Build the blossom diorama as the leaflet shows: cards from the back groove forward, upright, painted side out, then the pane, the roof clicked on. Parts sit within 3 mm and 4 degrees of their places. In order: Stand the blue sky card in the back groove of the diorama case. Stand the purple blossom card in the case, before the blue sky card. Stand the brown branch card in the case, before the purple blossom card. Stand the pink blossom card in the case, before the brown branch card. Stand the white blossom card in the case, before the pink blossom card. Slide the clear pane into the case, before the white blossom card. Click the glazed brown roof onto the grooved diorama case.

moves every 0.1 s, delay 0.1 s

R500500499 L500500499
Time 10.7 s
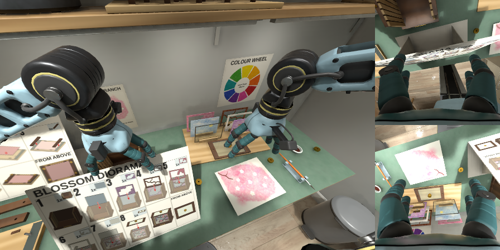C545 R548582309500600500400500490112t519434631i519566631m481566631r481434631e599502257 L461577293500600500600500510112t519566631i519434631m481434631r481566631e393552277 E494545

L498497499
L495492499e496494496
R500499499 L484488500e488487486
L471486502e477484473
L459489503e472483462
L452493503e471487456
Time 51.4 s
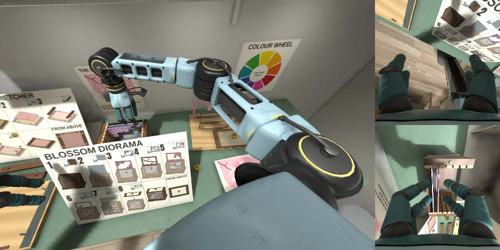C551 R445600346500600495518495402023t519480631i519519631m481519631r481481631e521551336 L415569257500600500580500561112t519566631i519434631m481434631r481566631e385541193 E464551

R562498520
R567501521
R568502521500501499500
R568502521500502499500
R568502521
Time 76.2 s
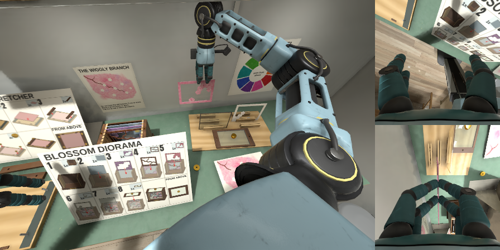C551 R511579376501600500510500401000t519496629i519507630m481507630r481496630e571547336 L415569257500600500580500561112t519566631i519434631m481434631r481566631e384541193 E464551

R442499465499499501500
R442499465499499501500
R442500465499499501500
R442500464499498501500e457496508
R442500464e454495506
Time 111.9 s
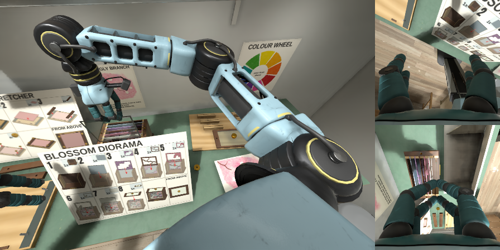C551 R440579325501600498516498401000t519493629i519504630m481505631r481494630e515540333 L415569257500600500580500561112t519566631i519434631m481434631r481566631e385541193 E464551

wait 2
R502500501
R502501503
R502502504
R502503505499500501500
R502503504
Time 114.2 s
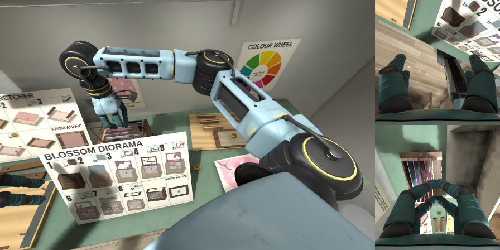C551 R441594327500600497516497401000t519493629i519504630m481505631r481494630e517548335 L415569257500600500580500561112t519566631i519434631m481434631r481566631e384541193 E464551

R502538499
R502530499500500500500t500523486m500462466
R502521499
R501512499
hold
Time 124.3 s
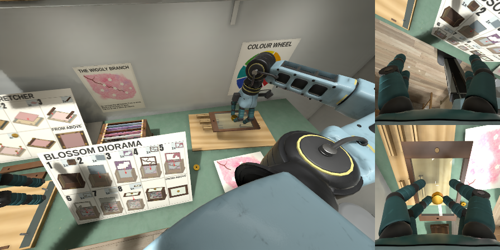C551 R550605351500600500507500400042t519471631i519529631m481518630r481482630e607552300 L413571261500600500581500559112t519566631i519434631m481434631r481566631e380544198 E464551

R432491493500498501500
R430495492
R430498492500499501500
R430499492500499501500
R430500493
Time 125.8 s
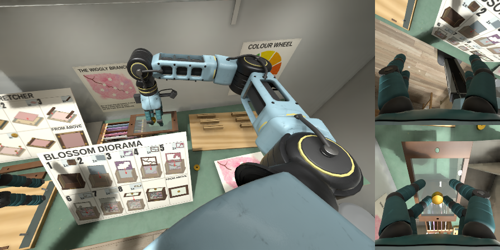C551 R463600342501600499515499401042t519471631i519529631m481517630r481482630e539552341 L415569257500600500580500561112t519566631i519434631m481434631r481566631e384541193 E464551

R438499489501499501500
R445501488501499502500
R453502489
R465503491
R476502493
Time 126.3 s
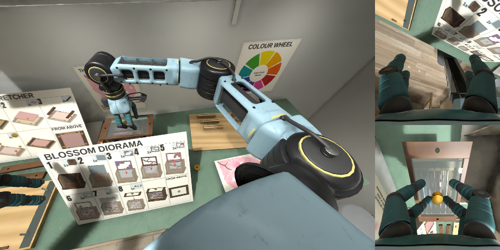C551 R442601338501600499516499401042t519471631i519529631m481517630r481482630e520551336 L415569257500600500580500561112t519566631i519434631m481434631r481566631e385541193 E464551

R487501496
hold
hold
hold
hold
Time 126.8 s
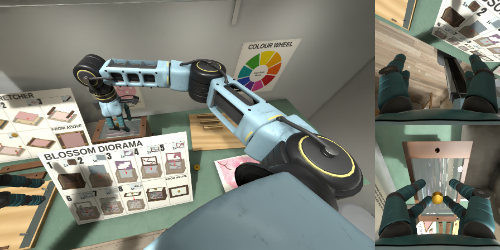C551 R437602336500600500516500401042t519471631i519529631m481517630r481482630e513551333 L415569257500600500580500560112t519566631i519434631m481434631r481566631e385541193 E464551

hold
R502499500
R503499500
hold
hold
R502499500
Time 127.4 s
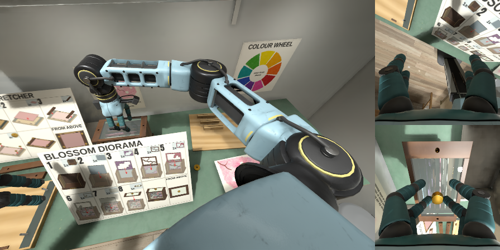C551 R437602336500600500516500401042t519471631i519529631m481517630r481482630e514551333 L415569257500600500580500561112t519566631i519434631m481434631r481566631e385541193 E464551

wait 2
R501500500
R501501500500499499500
R501503500
R501504500500499499500
R500505499
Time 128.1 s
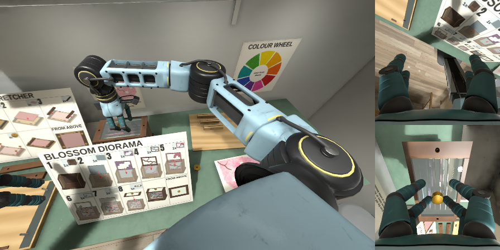C551 R437603337501600500517500401042t519471631i519529631m481517630r481482630e513552333 L415569257500600500580500561112t519566631i519434631m481434631r481566631e385541193 E464551

R501505499
R501505499
R502505500
R502506500
R502505500
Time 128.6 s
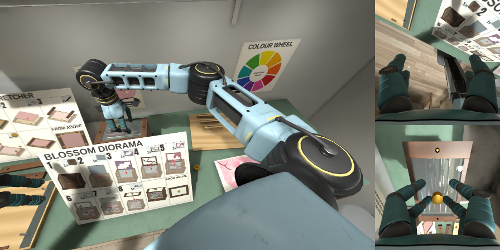C551 R437605337501600500517500401042t519471631i519529631m481517630r481482630e513553333 L415569257500600500580500561112t519566631i519434631m481434631r481566631e385541193 E464551

R501504499
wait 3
R501501500
R501499500
R501498500
R501497500
hold
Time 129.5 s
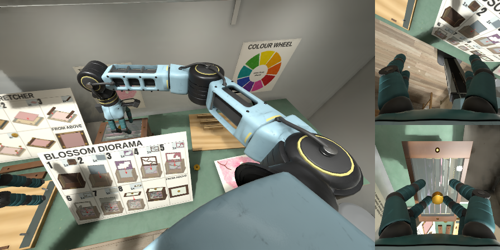C551 R437606337501600500517500401042t519471631i519529631m481518630r481482630e513553333 L415569258500600500580500561112t519566631i519434631m481434631r481566631e384541194 E464551

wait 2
R502498500500500500500m500492497r500508497
Rm500499500r500499500
Rt500498500i500502500m500502500r500498500
Rt500496500i500504500m500504500r500496500
Rt500499500i500502500
R501500499m500502500
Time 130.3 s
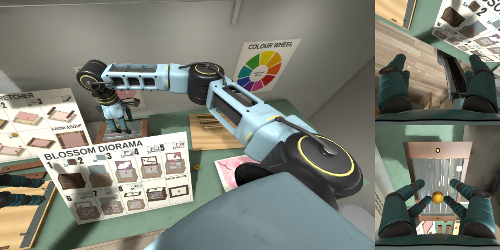C551 R437605337502600500517500402046t519468631i519531631m481521630r481480630e513553333 L415569257500600500580500561112t519566631i519434631m481434631r481566631e385541193 E464551

R501500499m500508500r500491500
Rm500508501r500491501
hold
Rm500504500
R502496500
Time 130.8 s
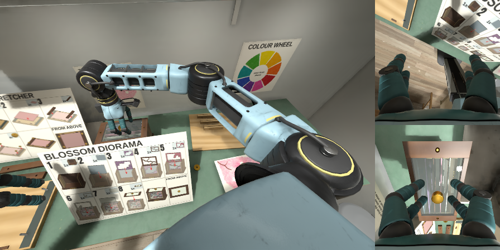C551 R437605337502600500517500402046t519469631i519531631m481529631r481470631e513553333 L415569257500600500580500561112t519566631i519434631m481434631r481566631e385541193 E464551

R502491500m500502500r500499500
R502480499r500499500
R502467498
R502458493
R503454487
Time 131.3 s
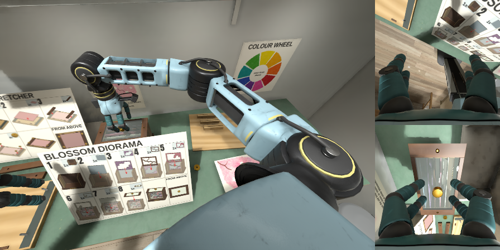C551 R437596336501600500517500401046t519469631i519531631m481531631r481469631e513549333 L415569257500600500580500561112t519566631i519434631m481434631r481566631e385541193 E464551

R504459484
R505470484
R504482488
hold
R502496497
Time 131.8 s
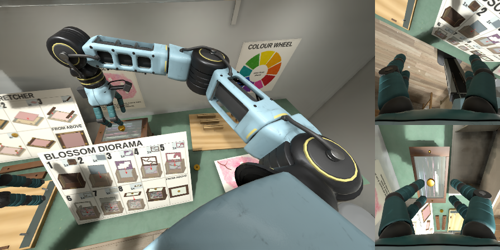C551 R438584331501600500517500402046t519469631i519531631m481531631r481469631e513544332 L415569257500600500580500561112t519566631i519434631m481434631r481566631e385541193 E464551

hold
hold
hold
hold
hold
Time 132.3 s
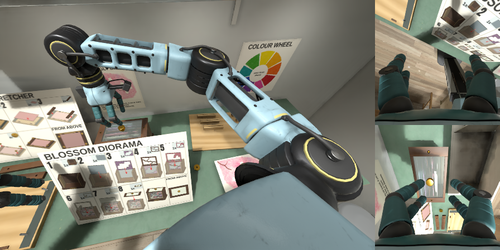C551 R438584331501600500517500402046t519469631i519531631m481531631r481469631e513543332 L415569257500600500580500561112t519566631i519434631m481434631r481566631e385541193 E464551

hold
hold
hold
hold
hold
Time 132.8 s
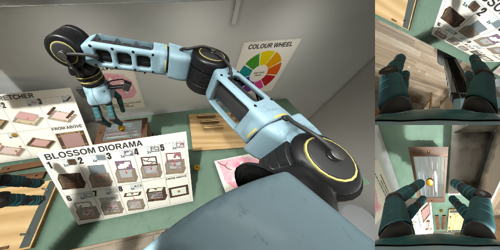C551 R438584331502600500517500402046t519469631i519531631m481531631r481469631e513543332 L415569257500600500580500561112t519566631i519434631m481434631r481566631e385541193 E464551

done
